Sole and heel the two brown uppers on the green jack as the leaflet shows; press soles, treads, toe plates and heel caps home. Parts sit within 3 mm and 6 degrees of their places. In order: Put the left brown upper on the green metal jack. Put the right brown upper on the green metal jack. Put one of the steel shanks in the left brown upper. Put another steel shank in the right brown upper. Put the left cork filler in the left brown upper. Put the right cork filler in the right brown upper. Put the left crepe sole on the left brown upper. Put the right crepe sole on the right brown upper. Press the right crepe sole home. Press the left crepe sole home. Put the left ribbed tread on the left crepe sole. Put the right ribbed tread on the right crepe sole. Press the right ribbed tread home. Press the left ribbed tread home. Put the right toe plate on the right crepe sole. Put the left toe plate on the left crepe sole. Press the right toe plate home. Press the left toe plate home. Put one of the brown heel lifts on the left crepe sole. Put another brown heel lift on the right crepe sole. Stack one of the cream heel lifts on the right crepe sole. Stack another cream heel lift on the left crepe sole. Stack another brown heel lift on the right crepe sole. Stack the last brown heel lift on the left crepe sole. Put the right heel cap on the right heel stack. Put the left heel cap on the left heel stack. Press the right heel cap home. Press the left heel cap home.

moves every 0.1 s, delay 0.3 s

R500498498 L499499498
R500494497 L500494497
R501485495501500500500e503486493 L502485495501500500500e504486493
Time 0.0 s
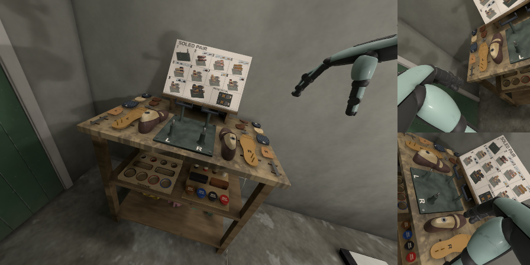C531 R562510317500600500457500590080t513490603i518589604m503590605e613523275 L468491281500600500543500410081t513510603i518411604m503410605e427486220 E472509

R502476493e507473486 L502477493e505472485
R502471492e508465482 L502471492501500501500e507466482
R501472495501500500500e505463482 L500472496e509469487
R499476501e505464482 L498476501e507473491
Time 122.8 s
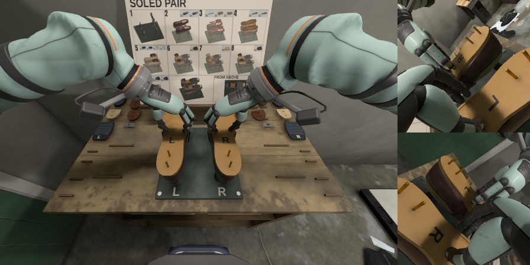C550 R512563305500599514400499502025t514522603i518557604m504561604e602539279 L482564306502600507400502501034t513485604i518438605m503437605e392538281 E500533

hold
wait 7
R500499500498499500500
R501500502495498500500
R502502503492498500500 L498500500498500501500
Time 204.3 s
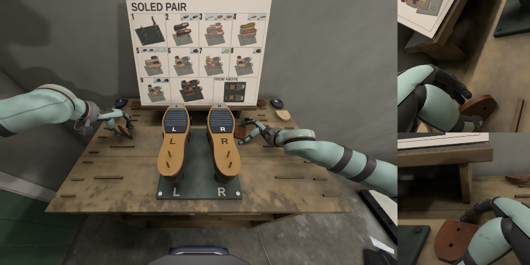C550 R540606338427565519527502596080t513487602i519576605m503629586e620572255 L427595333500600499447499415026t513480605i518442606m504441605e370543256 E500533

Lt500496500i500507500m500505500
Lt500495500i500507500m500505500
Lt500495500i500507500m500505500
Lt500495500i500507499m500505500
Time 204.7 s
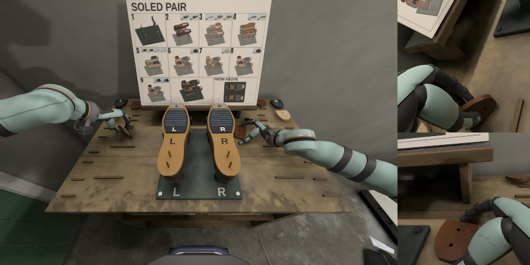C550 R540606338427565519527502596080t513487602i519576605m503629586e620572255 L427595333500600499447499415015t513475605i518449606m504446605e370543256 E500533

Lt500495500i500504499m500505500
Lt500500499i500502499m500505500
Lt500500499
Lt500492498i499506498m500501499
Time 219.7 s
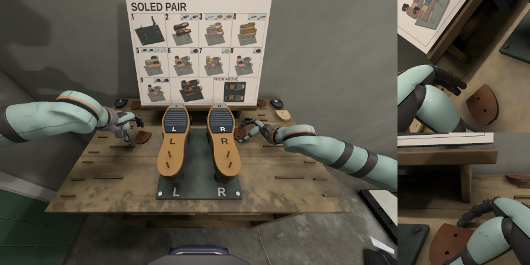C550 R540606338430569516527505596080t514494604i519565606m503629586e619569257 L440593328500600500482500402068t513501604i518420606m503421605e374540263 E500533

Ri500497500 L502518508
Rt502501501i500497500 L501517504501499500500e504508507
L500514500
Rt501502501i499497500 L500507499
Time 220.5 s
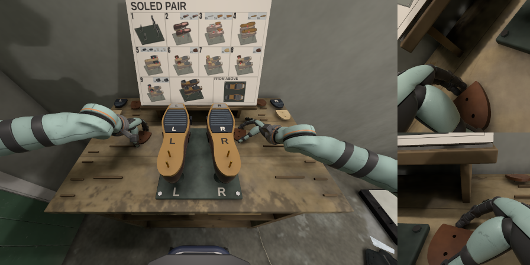C550 R540605337430569516527505596080t516493604i520563606m503629586e619569257 L441604332500600501486501401069t513501604i518420606m503420605e376546267 E500533

R500500499t498503501 Lt500493501i500504500m500506501
R500501499t500503501 Lt500494500
Rt501503501 Li500504500m500505500
Rt502503501 Lt500496500i500504500m500505500
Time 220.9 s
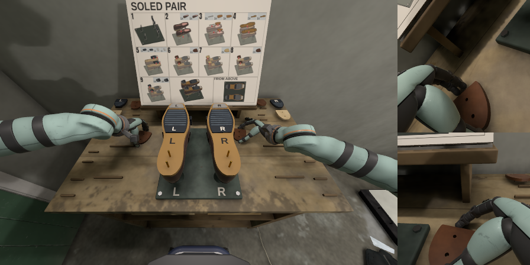C550 R540605337430569516527505596080t513493604i520562607m503629586e619569257 L441604333500600501486501401068t513501604i518421606m503421605e376546268 E500533

R499499500t503502501 Lt500495500i500504500
R499497500 Lt500494500i500504500m500505500
R499495499t500503501 Li500504500m500505500
R500493499t498504501 Lt500499500i499500500m500505500
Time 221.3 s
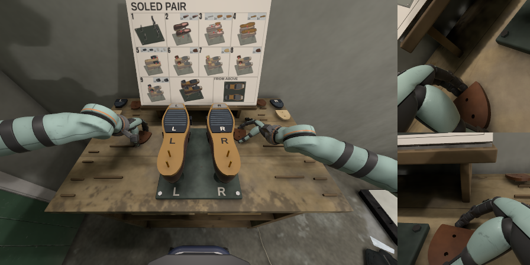C550 R540606337430569516527505596080t514493604i521562607m504629586e619569257 L441604333500600501486501401061t513498604i518426605m503423605e377546268 E500533

R500493499t496504501 Lm500505500
R499493499t496504500 Lt500496500i500502500m500501500
Ri499496500 Lt501490500i500506500m501502500
R500497499t500504501 Lt501485500i500509500m501504500
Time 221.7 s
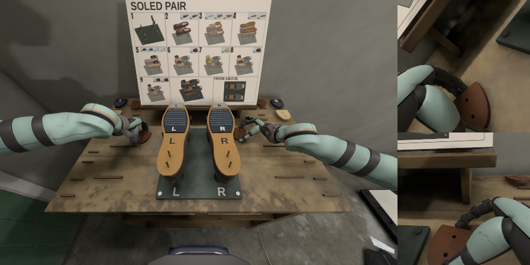C550 R540604337430569516527505596080t514493604i520562607m504629586e619569257 L441604333500600501486501401058t512496604i518426605m503425605e376546268 E500533

Rt504503501 Lt501484500i500510500
Lt501484499m500506500
R500499500
hold
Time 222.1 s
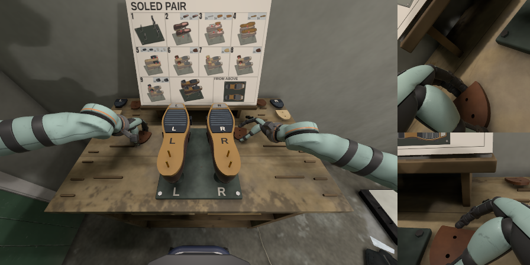C550 R540603337430569516527505596080t511493604i520562607m504629586e619568257 L441604333500600501486501401056t512495604i518427605m504425605e377546268 E500533

R504498499500498498500 L500498499
R513496497500495497500 L500491499
R522494496499492495500 L500482497500499500500
R530493494499489493500 L502475491
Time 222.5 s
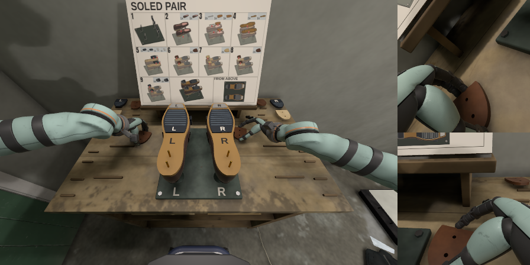C550 R540603337430570516526505596080t514493604i520562607m504629586e619568257 L441604332500600500486500401055t513494604i518427605m504425605e377546268 E500533

R532492494499488492500 L505471482500498500500
R527491496500489490500 L509469472500497500500
R520492498501491487500 L513469465499496500500
R513494500502492484500 L515470461499496500500
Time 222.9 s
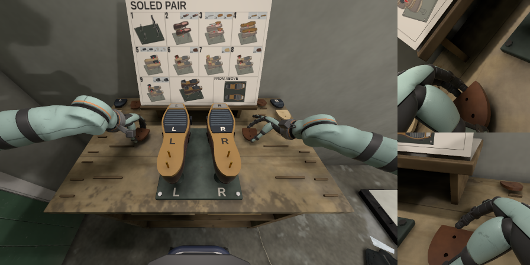C550 R551601335435576506514504599080t514493604i520562607m504629586e623557253 L442596330500600500487500401055t513494604i518427605m503425605e376542266 E500533

R508495501502493483500 L516468462500496500500
R507494501503493484500 L518465466500496500500
R507494501503493484500 L519461471499496500500
R507494500503493483500 L521459475499496500500
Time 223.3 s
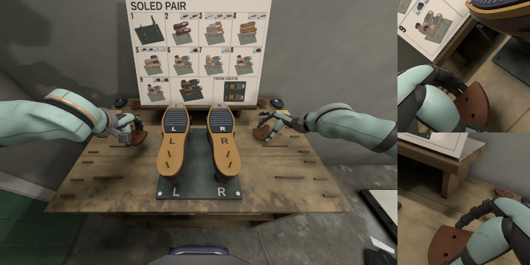C550 R559599335451587499501501600080t514493604i520562607m504629586e624550251 L447583315500600501493501400055t513494604i518427605m503425605e375535263 E500533

R507494500503494483500 L525459478499497500500
R507495501503494484500 L528461480499497500500
R507495501503493484500e496495507 L533467479499496500500
R507495500503493484500 L539478476499496500500
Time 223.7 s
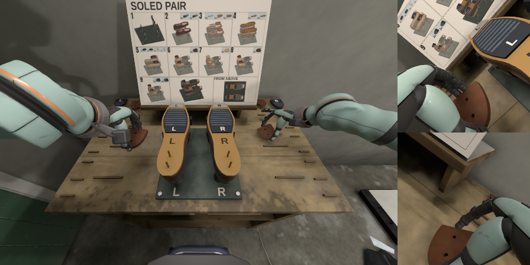C550 R563597335475597499490498600080t514493604i520562607m504629586e623548254 L456567303500600501499501400055t513494604i518427605m503425605e380525266 E500533

R507494500503494484500 L539489475500496500500
R506496500503494484500 L534501475500497500500
R504497500503495484500 L524508480500498499500
R500498500505496484500 L512511488500499499500
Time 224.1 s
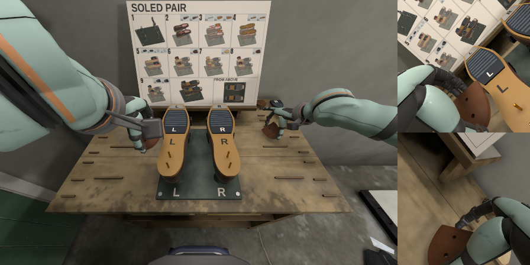C550 R568596336499600502480498598080t514493604i520562607m504629586e622546256 L471556294500600500505500400055t513494604i518427605m503425605e395510273 E500533

R496499500506497485500 L503508494
R494499500506497485500 L500503497
R495499500507497485500
R496500500507497486500
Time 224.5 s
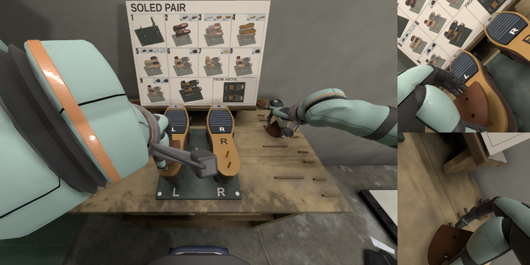C550 R570596337522597509472497596080t515493604i520562607m504629586e620546259 L480560287500600500508500400055t513494604i518427605m503425605e409502277 E500533

R496501500506497486500
R496501500506498485500 L499499499
R496501500507498485500
R496501500507497486500
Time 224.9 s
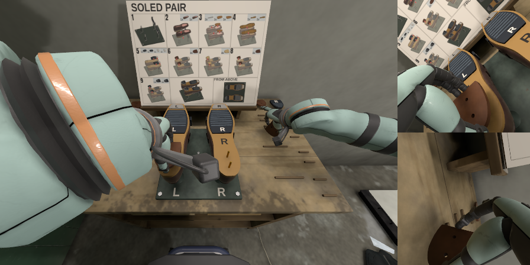C550 R569596338542589520467495594080t515493604i520562607m504629586e618549263 L480560287500600500508500400055t513494604i518427605m503425605e410503278 E500533

R496501500507497486500
R496501499507497485500
R496500500506498485500
R496501500506498486500
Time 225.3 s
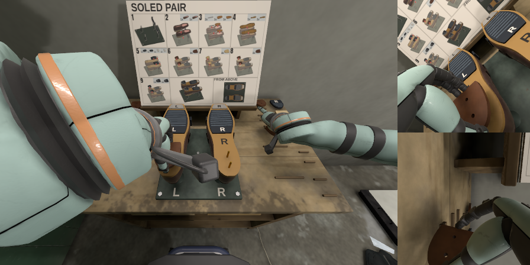C550 R568597339559575530462493592080t515493604i520562607m503629586e615552267 L480560287500600500508500400055t513494604i518427605m503425605e410503278 E500533

R497502500506498488500
R498504499504498491500
R499504499502499495500
hold
